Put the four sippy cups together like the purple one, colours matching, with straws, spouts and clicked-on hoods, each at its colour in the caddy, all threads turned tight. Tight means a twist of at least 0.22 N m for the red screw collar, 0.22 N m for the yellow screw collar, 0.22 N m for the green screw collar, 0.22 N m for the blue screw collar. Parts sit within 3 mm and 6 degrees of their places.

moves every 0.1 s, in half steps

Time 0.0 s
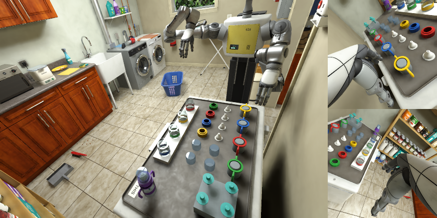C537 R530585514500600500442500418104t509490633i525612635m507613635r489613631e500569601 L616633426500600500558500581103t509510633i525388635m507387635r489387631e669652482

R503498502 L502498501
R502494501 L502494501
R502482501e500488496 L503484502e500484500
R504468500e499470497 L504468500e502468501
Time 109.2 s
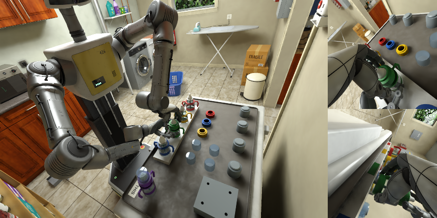C537 R489653395592529472529500596050t513518634i525584635m507584635r489584631e411588318 L491637394500600499432499427066t512490634i525408636m506408635r488407632e494519422

Rt501536490 L502498501502382501500
Rt501536490 L503498502500384500500e540552527
Rt501536490 L503500502499384502500
Rt501536490 L502500504499384502500
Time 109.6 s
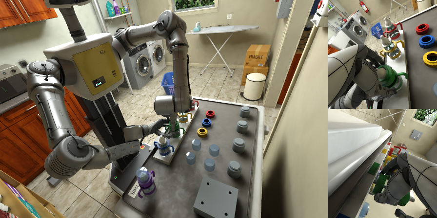C537 R489653395592529472529500596050t513518634i525584635m507584635r489584631e411588318 L491636393500600500511500401066t512490634i525408636m506408635r488407632e503529428

Rt501536490 L504500505499384502500
Rt501536490 L504498505499384502500e551526569
Rt501536490 L504498505499382502500
Rt501536490 L501498506499382502500
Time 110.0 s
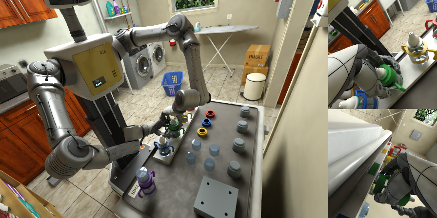C537 R489653395592529472529500596050t513518634i525584635m507584635r489584631e411588318 L492636394500600500581500442066t512490634i525408636m506408635r488407632e513534442

Rt501536490 L501498506499384502500
Rt501536490 L501498506499384502500e540494602
Rt501536490 L500498507499382502500
Rt501536490 L499498506497382501500
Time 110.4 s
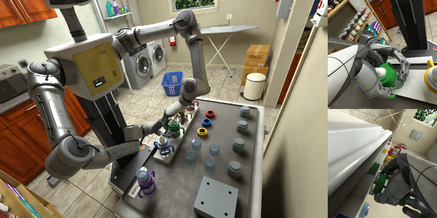C537 R490653395592529472529500596050t513518634i525584635m507584635r489584631e411588318 L492637394500600501597500522066t512490634i525408636m506408635r488407632e522532462

Rt501536490 L499498506497382501500
Rt501536490 L497498505497384501500
Rt501536490 L496496502497384501500
Rt501536490 L496496502499384502500
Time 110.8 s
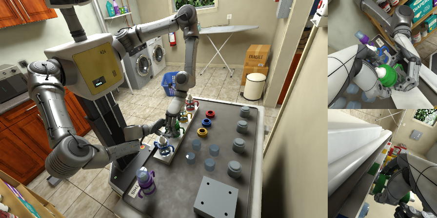C537 R490653395592529472529500596050t513518634i525584635m507584635r489584631e411588318 L492637395500600500548500588066t512490634i525408636m506408635r488407632e524529477

Rt501536490 L496498502500382500500
Rt501536490 L496498502498382499500
Rt501536490 L495498504499384497500e502544471
Rt501536490 L493500503501384498500
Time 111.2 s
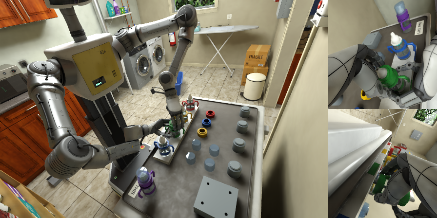C537 R489653395592529472529500596050t513518634i525584635m507584635r489584631e411588318 L492636394498600499465500594066t512490634i525408636m506408635r488407632e524531475

Rt501536490 L495500504501384498500e490544421
Rt501536490 L494500501501384498500
Rt501536490 L494498499502384497500t500499500m500501500r500501500e473536399
Rt501536490 L494498499504394498500t501495500i500504500m500504500r500504500
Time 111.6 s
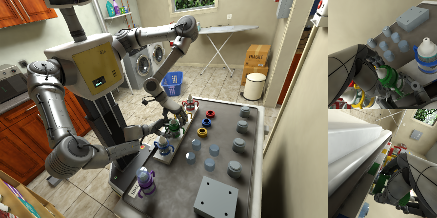C537 R490653395592529472529500596050t513518634i525584635m507584635r489584631e411588318 L492637395498600499411499546066t512490634i525408636m506408635r488407632e521540459

Rt501536490 L496498500504408498500t501492500i500507500m500508500r500507500e475526430
Rt501536490 L496498502501438498500t502490500i500510500m500510500r500510500
Rt501536490 L496496502501474498500t502490501i500511500m500511500r500511500
Rt501536490 L499498502501494498500t500498500i500501500m500501500r500506500
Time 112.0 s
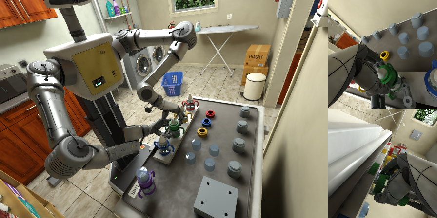C537 R489653395592529472529500596050t513518634i525584635m507584635r489584631e411588318 L491636394499600499400499491048t513482634i525417636m506418636r488418632e518544450

Rt501536490 L499498502t500490498i500504499m500500499
Rt501536490 L499498502501502498500t501479495i499509498m500503498
Rt501536490 L499498502501524498500t502476495i499513498m500506498
Rt500536490 L500498500500556500500t501478495
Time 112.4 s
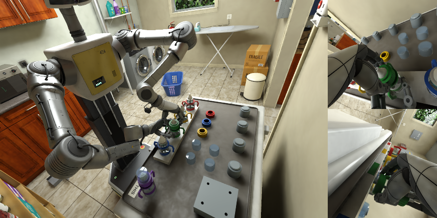C537 R490653395592529472529500596050t513518634i525584635m507584635r489584631e411588318 L491636394500600500400500497045t514479633i525417635m506417635r488420632e518543450

Rt500536490 L501498503498584499500t502476495i499517497m500509498r500503500e523470557
Rt500536490 L501498503497604501500t501476495
Rt500537490 L499498502497614501500t501476494e526464591
Rt500536490r501495499 L500498500498618499500t502475494
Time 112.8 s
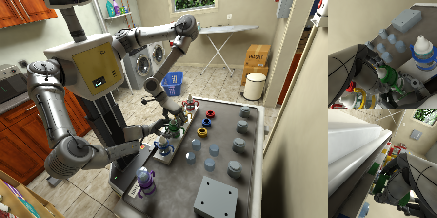C537 R489653395592529472529500596050t513517634i525584635m506584635r489584631e411588318 L491637394499600500422499562045t514479634i525418635m506419635r488423632e523537464

Rt500536490 L499498502498618499500t502475494i498515497e515468589
Rt500536490 L499498502497618501500t502475494
Rt500536490 L499498502497618501500t502475494e503472552
Rt500536490 L499498502499618502500t502475494
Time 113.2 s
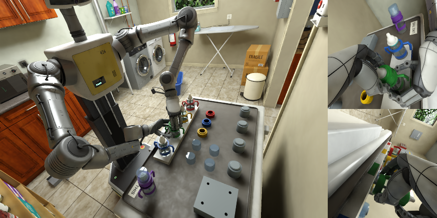C537 R489653395592529472529500596050t513517634i525584635m507584635r490584631e411588318 L491637394500600500494500600045t514480634i525418635m506419635r488423632e525530478

Rt500536490 L497498501499618502500t502475494
Rt500536490 L498498499499616502500t501475494
Rt500536490 L497498501499616502500t501475494
Rt500536490 L497498501500618500500t501475494
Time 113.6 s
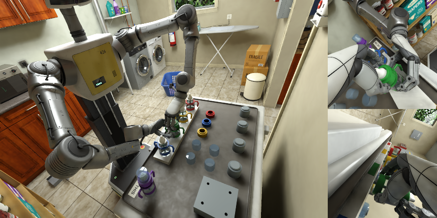C537 R489653395592529472529500596050t513518634i525584635m507584635r490584631e411588318 L491637394500600499571500570045t514479634i525418635m506419635r488423632e524529473

Rt500536490 L497498501500618500500t501475494
Rt500536490 L497498501502616501500t501475494
Rt500536490 L497498501503616499500t501475494
Rt500536490 L497498501501616498500t501475494
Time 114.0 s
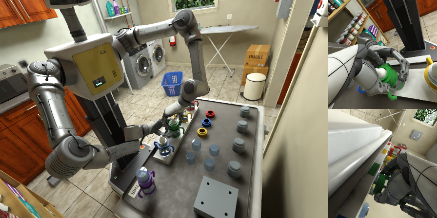C537 R490653395592529472529500596050t513518634i525584635m507584635r490584631e411588318 L491637394499600499600501494045t514479634i525418635m506419635r488423632e519532455

Rt500536490 L496498502501616498500t501475494
Rt500536490 L498498503501618498500t501475494e457514414
Rt500536490 L499498502502618497500t501475494
Rt500536490 L499498502500616496500t501475494
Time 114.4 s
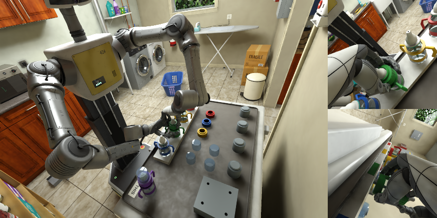C537 R490653395592529472529501596050t513518634i525584635m507584635r490585631e411588319 L491637394499600499561500421045t514480634i525418635m506419635r488423632e510534437

Rt500536490i498481496 L498498503499616497500t501475494m500507499
Rt500536490 L498498503499616497500t501475494
Rt500535490 L501498503499616497500t501474494
Rt501536490 L501498503499614497500t501474494e457456464
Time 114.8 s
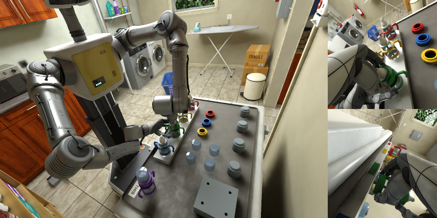C537 R490653395592529472529501596050t513518634i525584635m507584635r490585631e411588319 L491637394499600499492499400045t514480634i525418635m506419635r488423632e501527426

Rt501536490 L501498503499614497500t501474494
Rt501536490 L499498502499614497500t501474494
Rt501536490 L501498503499614497500t501474494
Rt501536490 L501498503498614499500t501474494e470454491
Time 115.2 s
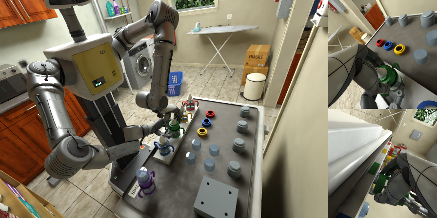C537 R489653395591529472529500596050t513518634i525584635m507584635r490584631e411588318 L491637394499600500414499448045t514480634i525418635m506419635r488423632e494517422

Rt501536490 L500498504498604499500t500475494
Rt501537490i499480496 L500498504498590499500t500475494
Rt501538489i499479496m500487497 L501498503498560499500t500475494
Rt501539488i499478495m500486496r499494499 L500498500500528500500t500475494
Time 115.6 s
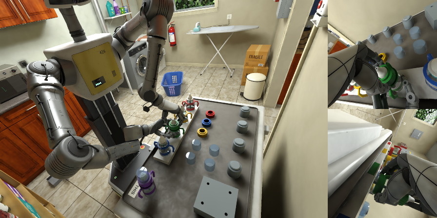C537 R489653395591529471530500595050t513518634i525584636m507584635r490584631e411588319 L491637395499600500400499509045t514479634i524417635m505419635r488423632e490509422

Rt501539488 Lt500475494i500517497
Rt501539488i498477495r500494499 Lt500475494
Rt501536490i499479496m500487496 L499498502498502499500t500477495i500515498
Rt500516498i500490499m500494499r500498500 Lt500490498i500507499m501503499
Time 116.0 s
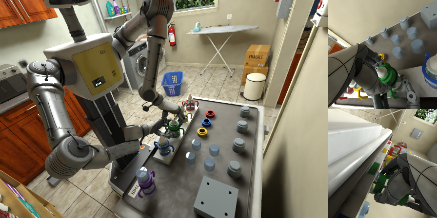C537 R489653395591529471531500595050t513518634i524584636m507585635r489584631e411589319 L491637394499600500401499511045t514479634i524417635m505419635r488423632e490509422

R498502503t500499500i501500500m500500501r499500500 L499496502t500501500i499500500m500499500
Ri500501500m500501500r500501500 Li500499500r500499500
hold
Rt500501500i500501500m500501499r500502500 Lt500500499i500499500m500499500r500498500
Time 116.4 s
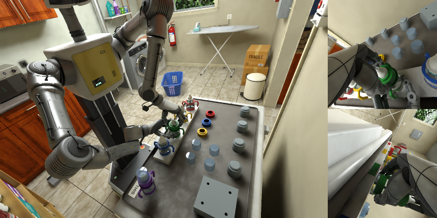C537 R489654395591529472529500596054t513516634i525586636m506586636r489585631e411589319 L491637394499600500401499512049t513482634i523415636m505418635r488423632e490509422

R501498503t500499500i500502500m500502500r500503500 Lt500501500i500498500m500498500r500497500
Rt499495500i500505500m500505500r500506500 Lt499506500i500494500m500494500r500493500
Rt499491500i500508500m500508500r500508500 Lt499509500i501492500m501491500r500488500
Rt498490500i500509500m500510500r500510500 Lt499507500r500488500
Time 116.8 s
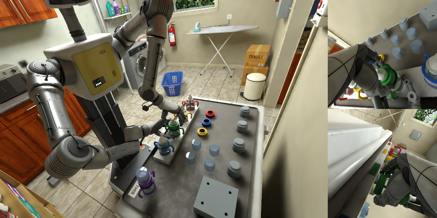C537 R489654395592529472529500596065t512511634i525592636m507591636r489592631e411588319 L491637394499600500401499512060t512487634i523409636m505412635r488415632e490509423

Ri500507500m500508500r500508500 Li501498500
R487498506i500503500m500504500r500504500 L500486504t500501500i501501500
R472498511m500500499r500501500 L500470504
R453498515m500499500r500499500e484510495 L499458502
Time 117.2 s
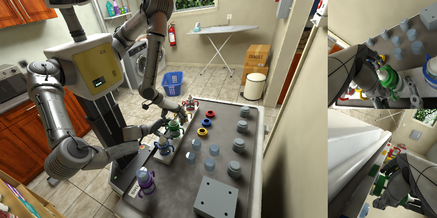C537 R487654396592529472529500596078t511504634i525598636m507598635r489599631e410589318 L491634394499600500401499512067t512491634i525408636m506408635r488407632e490506424

R437498518e480512495 L497452501
R432498519e475516494 L500452504500480500500
R431498521e472520496 L507454507500454500500
R442498518e475520499 L520462510502424501500
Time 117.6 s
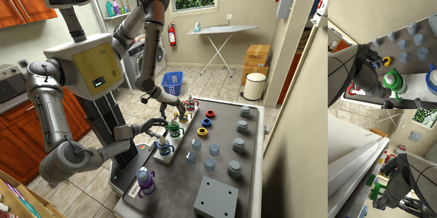C537 R473653400592529472529500596078t511504634i525598636m507597636r489598631e404593317 L492624395500600499400500497066t512491634i525408636m506408635r488407632e489499428

R458498514e482514498 L531472515502402501500
R469500497500502500500e481504493 L539488517502390501500
R476498478500504500500e476494485 L542498519500388500500
R471498456500508500500e465484473 L543504522500388500500e564570533
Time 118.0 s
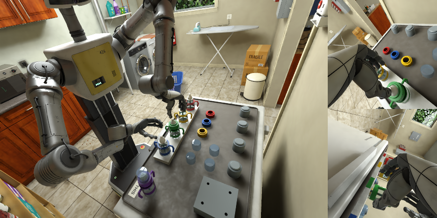C537 R466653399591529471530500595078t511504634i525598636m507597636r489598631e400594316 L499621398500600500430500429066t512491634i525408636m506408635r488407632e495504430

R463500439500510500500e453476466 L542504524499386502500
R459498430500510500500e445470463 L542506524501388503500e568576549
R457498429498510499500e446468466 L543504522502388501500e563576553
R464498440498510499500e455474474 L543506522500388500500
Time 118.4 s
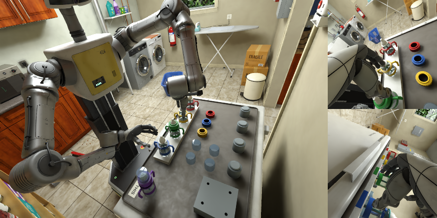C537 R457653384589530465537500593078t511504634i525598636m507597636r489598631e389588309 L508622401500600500505500400066t512491634i525408636m506408635r488407632e509519440

R474498455500508500500e467480482 L545504523500388500500
R486500477 L542502524499390502500
R494500491498502499500 L542504524499388502500
R499498502498502499500 L542508524498388499500
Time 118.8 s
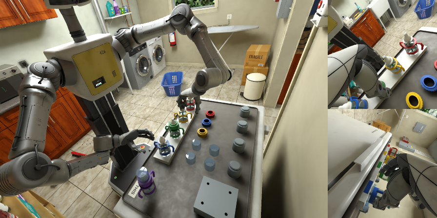C537 R454653377588529462540500592078t511504634i525598636m507597636r489598631e384586306 L517622405499600500576501435066t512491634i525408636m506408635r488407632e519527455

L540514523498388499500e532524588
L537520520500388500500e526520591
L533526518500388500500e521518595
L532530517498388499500
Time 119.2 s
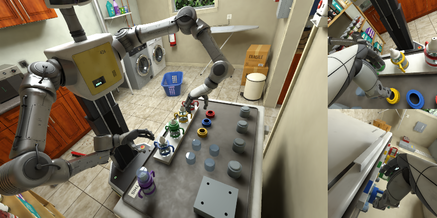C537 R454653378587529461541500591078t511504634i525598636m507597636r489598631e383586306 L524626408499600501600501502066t512491634i525408636m506408635r488407632e524531474

L532528517498388499500
L531528519498388499500
L529530518498388499500
L527532514498388499500
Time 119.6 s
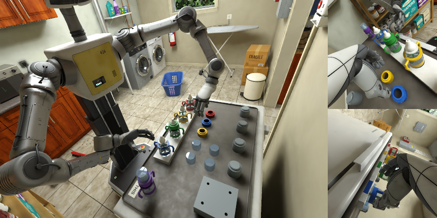C537 R454653378587529461541500591078t511504634i525598636m507597636r489598631e383586306 L533633412499600501559500581066t512491634i525408636m506408635r488407632e526532495

L521536511498388499500
L516538508497390498500
L512540507499388497500
L509542508499388497500e503530502
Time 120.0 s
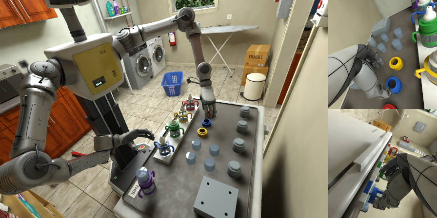C537 R454653378587529461541500591078t511504634i525598636m507597636r489598631e383586306 L537641414498600500481500598066t512491634i525408636m506408635r488407632e525533503

L507542504500388496500
L501544506502402497500
L501540503502422497500e509544456
L499526502502450497500e505530461
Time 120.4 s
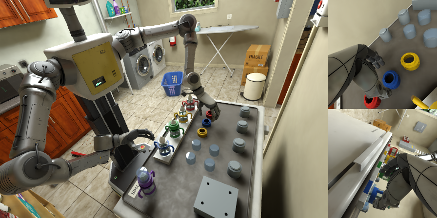C537 R454653378587529461541500591078t511504634i525598636m507597636r489598631e384586306 L539650415498600500425499567066t512491634i525408636m506408635r488407632e526542499

Le503514480
L496498500499496497500
hold
hold
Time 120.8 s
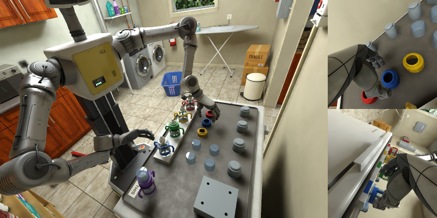C537 R454653378587529461541500591078t511504634i525598636m507597636r489598631e384586306 L539652415499600499416500554066t512491634i525408636m506408635r488407632e526544497

hold
hold
L497498498
L497498498
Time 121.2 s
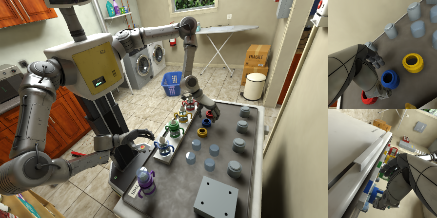C537 R454653378587529461541500591078t511504634i525598636m507597636r489598631e384586306 L539652415500600500416500554066t512491634i525408636m506408635r488407632e526544497

hold
hold
L497498501500490500500
L497498501500482500500
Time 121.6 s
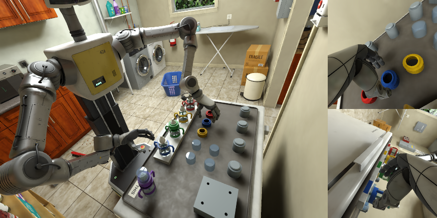C537 R454653378587529461541500591078t511504634i525598636m507597636r489598631e384586306 L539652415499600499414500550066t512491634i525408636m506408635r488407632e526544496

L496498500501478498500e501502475
L497500501501478498500
L497512501502486501500
L497524501502494501500
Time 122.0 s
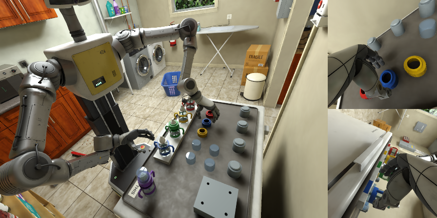C537 R454653377587529461541500591078t511504634i525598636m507597636r489598631e384586306 L539654415499600500408499539066t512491634i525408636m506408635r488407632e527546493

L499530502
L499528502t500497500i500501500m500502500r500501500
L497522501t501494501i500505500m500505500r500505500e499518490
L499512502t501491501i500508500m500508500r500508500e500508493
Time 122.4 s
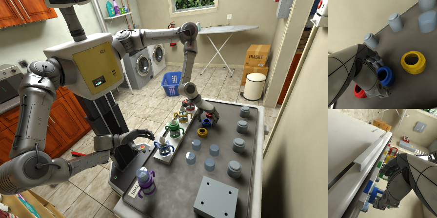C537 R454653377587529461541500591078t511504634i525598636m507597636r489598631e384586306 L539659414500600501408499539059t512487634i525411636m506411635r488410632e527550491

Lt502490500i500510500m500510500r500510500e500504496
Lt502490500i500510500m500511500r500510500
Lt500502500i500505500m500501500r500505500
Lt500493499i499503499m500501499r500504500
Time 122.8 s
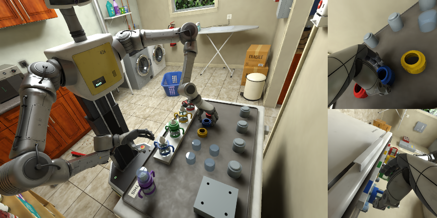C537 R454653378587529461541500591078t511504634i525598636m507597636r489598631e383586306 L539660415500600501408499539049t513484635i525419636m506418636r488420632e527551491

Lt501482496i499506498m500503498
L497494501t502474494i499510497m500506498
L497474501t502478495i499512498
L497448501t501479496i499515498m500510498r500502500e500462507
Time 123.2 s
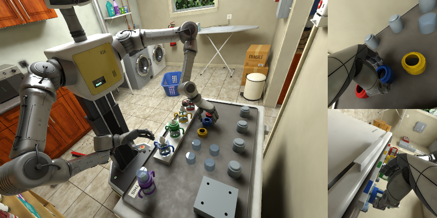C537 R454653377587529461541500591078t511504634i525598636m507597636r489598631e383586306 L539656415500600500408500539046t514479634i525417635m506416635r488422632e527549492

L493420496498496499500t501479496e500440504
L483406489500492500500t501479496e498432496
L467406477500488500500t501478495e497434479
L451416465502486501500t501477495
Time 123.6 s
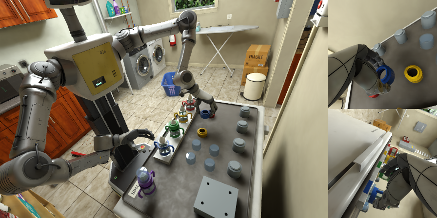C537 R454653378587529461541500591078t511504634i525598636m507597636r489598631e383586306 L535638411500600499405500533046t514480634i525418635m506417635r488424632e526536492

L437434454502484501500t501477495
L426448445502484501500t501478495e491472419
L423452443503484499500t501478495e487474407
L421454441501484498500t501478495e484476408
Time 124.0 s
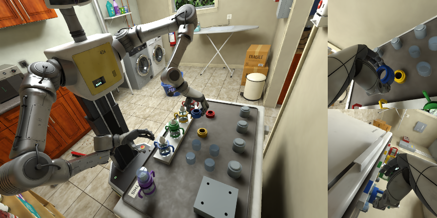C537 R454653377587529461541500591078t511504634i525598636m507597636r489598631e383586306 L520627400500600500402500521046t514480634i525418635m506417635r488424632e524529478

L418462439500484500500t501478495e481484406
L416472438502484501500t501478495e475492400
L414482437502484501500t501478495e470502397
L414490437500484500500t501478495e465504398
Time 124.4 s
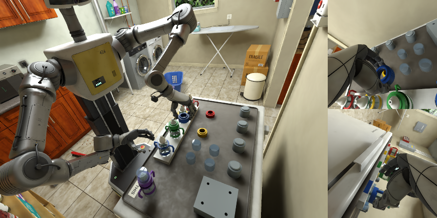C537 R454653377587529461541500591078t511504634i525598636m507597636r489598631e383586306 L503622387500600500400500509046t514480634i525418635m506417635r488424632e519527457

L416494438500484500500t501478495e457508398
L416494438500484500500t501478495e452512402
L416494438500484500500t501478495e448514406
L418494442500484500500t501478495e447514415
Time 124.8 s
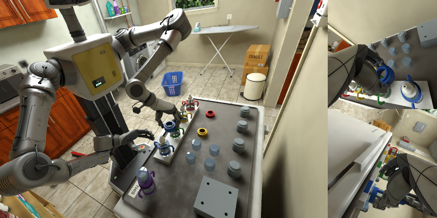C537 R454653377587529461541500591078t511504634i525598636m507597636r489598631e383586306 L485621373500600500400500497046t514480634i525418635m506417635r488424632e509529436

L434494452500488500500t501478495e450516429
L451496465500490500500t501478495e464512452
L475498484t501478495e481506477
Lt501478495
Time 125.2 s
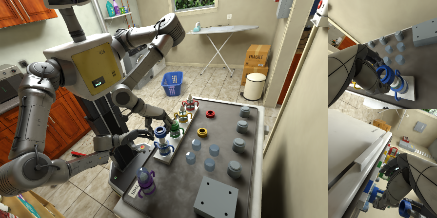C537 R453653377587529461541500591078t511504634i525598636m507597636r489598631e384586306 L476621367500600501400500491046t514480634i525418635m506417635r488424632e501531425

L500498504t501478495
Lt501478495
Lt501478495
Lt501478495
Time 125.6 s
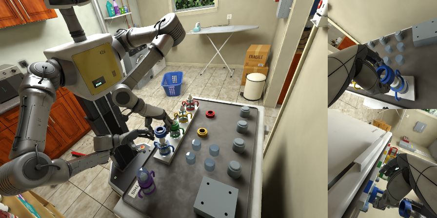C537 R454653377587529461541500591078t511504634i525598636m507597636r489598631e384586306 L476620367500600501400500491046t514480634i525418635m506417635r488424632e501531425

Lt501478495
L501500506t501478495
Lt501478495
Lt501478495
